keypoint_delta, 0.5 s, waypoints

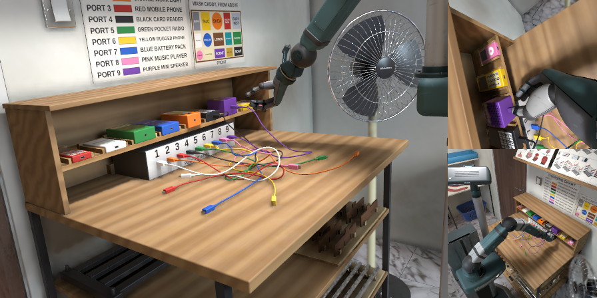R 78 175 1315, -92 19 34, 31 88 36, 20, tips 15 29 124, 23 65 125, 7 64 125. Base. Camera 1117, -2 25 97, 100 8 0

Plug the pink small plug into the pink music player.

R552494558508497525514505524t500500499i500500500m500500500 B500500500
